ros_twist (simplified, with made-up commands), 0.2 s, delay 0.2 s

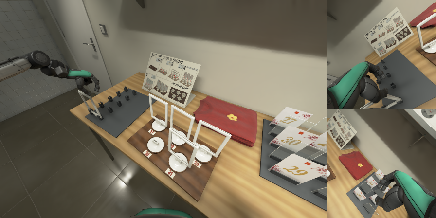R 239 -471 454, 1 0 -100, 98 -21 1, 22, tips 15 28 124, 24 65 125, 6 65 125, -10 40 66, -21 39 59. L 564 403 228, 5 -3 -100, -88 47 -6, 26, tips 15 -26 124, 24 -67 126, 7 -67 125, -10 -40 66, -22 -39 60. Base. Head 4 41. Camera 98 6 565, 73 6 -68, 8 -100 0

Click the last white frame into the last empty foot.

right_twist: {linear: {x: 0.000, y: 0.000, z: 0.000}, angular: {x: 0.00, y: 0.00, z: 0.00}}
right_gripper: {position: 0.022}
right_thumb: {thumb_x: 0.000, thumb_y: 0.000, thumb_z: 0.000}
right_index: {index_x: 0.000, index_y: 0.000, index_z: 0.000}
right_middle: {middle_x: 0.000, middle_y: 0.000, middle_z: 0.000}
right_ring: {ring_x: 0.000, ring_y: 0.000, ring_z: 0.000}
right_little: {little_x: 0.000, little_y: 0.000, little_z: 0.000}
left_twist: {linear: {x: 0.037, y: 0.123, z: 0.001}, angular: {x: 0.00, y: 0.00, z: 0.00}}
left_gripper: {position: 0.026}
left_thumb: {thumb_x: 0.000, thumb_y: 0.000, thumb_z: 0.000}
left_index: {index_x: 0.000, index_y: 0.000, index_z: 0.000}
left_middle: {middle_x: 0.000, middle_y: 0.000, middle_z: 0.000}
left_ring: {ring_x: 0.000, ring_y: 0.000, ring_z: 0.000}
left_little: {little_x: 0.000, little_y: 0.000, little_z: 0.000}
cmd_vel: {linear: {x: 0.000, y: 0.000}, angular: {z: 0.00}}
head: {pan: 0.00, tilt: 0.00}
